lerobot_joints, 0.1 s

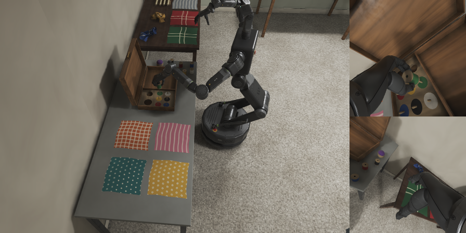R joints 129 75 -102 120 -92 75 -143, 421 -301 1122, 0 1 -100, 98 17 0, 96, tips 15 -12 123, 21 106 124, 4 106 125, -13 107 122, -28 104 102. L joints 54 52 -40 89 44 -76 38, 579 390 935, 0 0 -100, -96 -27 0, 30, tips 15 -22 124, 24 -68 125, 6 -67 125, -10 -43 56, -22 -42 51. Torso joints 294. Base. Camera -55 1702 2336, 22 -58 -78, -94 -34 -2
{"right_j1.pos": 128.9, "right_j2.pos": 74.8, "right_j3.pos": -102.3, "right_j4.pos": 120.1, "right_j5.pos": -91.8, "right_j6.pos": 74.9, "right_j7.pos": -142.9, "right_grip.pos": 100, "right_thumb_x.pos": 14.9, "right_thumb_y.pos": -12.0, "right_thumb_z.pos": 123.1, "right_index_x.pos": 21.1, "right_index_y.pos": 105.6, "right_index_z.pos": 124.2, "right_middle_x.pos": 3.9, "right_middle_y.pos": 106.3, "right_middle_z.pos": 125.3, "right_ring_x.pos": -12.6, "right_ring_y.pos": 106.7, "right_ring_z.pos": 121.6, "right_little_x.pos": -28.2, "right_little_y.pos": 104.3, "right_little_z.pos": 102.2, "left_j1.pos": 54.1, "left_j2.pos": 52.4, "left_j3.pos": -40.4, "left_j4.pos": 88.6, "left_j5.pos": 43.9, "left_j6.pos": -76.1, "left_j7.pos": 38.3, "left_grip.pos": 31, "left_thumb_x.pos": 15.1, "left_thumb_y.pos": -22.4, "left_thumb_z.pos": 124.2, "left_index_x.pos": 24.3, "left_index_y.pos": -67.7, "left_index_z.pos": 125.5, "left_middle_x.pos": 6.1, "left_middle_y.pos": -66.7, "left_middle_z.pos": 125.0, "left_ring_x.pos": -10.5, "left_ring_y.pos": -43.0, "left_ring_z.pos": 55.6, "left_little_x.pos": -22.0, "left_little_y.pos": -41.8, "left_little_z.pos": 51.1, "t1.pos": 294.1, "forward.pos": 0.0, "left.pos": 0.0, "turn_left.pos": 0.0}

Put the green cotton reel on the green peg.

{"right_j1.pos": 128.9, "right_j2.pos": 74.8, "right_j3.pos": -102.3, "right_j4.pos": 120.1, "right_j5.pos": -91.8, "right_j6.pos": 74.9, "right_j7.pos": -142.9, "right_grip.pos": 100, "right_thumb_x.pos": 14.9, "right_thumb_y.pos": -12.0, "right_thumb_z.pos": 123.1, "right_index_x.pos": 21.1, "right_index_y.pos": 105.6, "right_index_z.pos": 124.3, "right_middle_x.pos": 3.9, "right_middle_y.pos": 106.3, "right_middle_z.pos": 125.3, "right_ring_x.pos": -12.6, "right_ring_y.pos": 106.7, "right_ring_z.pos": 121.6, "right_little_x.pos": -28.2, "right_little_y.pos": 104.3, "right_little_z.pos": 102.2, "left_j1.pos": 53.9, "left_j2.pos": 52.4, "left_j3.pos": -40.5, "left_j4.pos": 88.6, "left_j5.pos": 43.8, "left_j6.pos": -75.8, "left_j7.pos": 38.4, "left_grip.pos": 15, "left_thumb_x.pos": 16.1, "left_thumb_y.pos": -38.5, "left_thumb_z.pos": 120.3, "left_index_x.pos": 23.1, "left_index_y.pos": -59.5, "left_index_z.pos": 123.5, "left_middle_x.pos": 5.9, "left_middle_y.pos": -59.5, "left_middle_z.pos": 123.1, "left_ring_x.pos": -10.2, "left_ring_y.pos": -42.5, "left_ring_z.pos": 55.7, "left_little_x.pos": -21.6, "left_little_y.pos": -41.7, "left_little_z.pos": 51.1, "t1.pos": 294.1, "forward.pos": 0.0, "left.pos": 0.0, "turn_left.pos": 0.0}
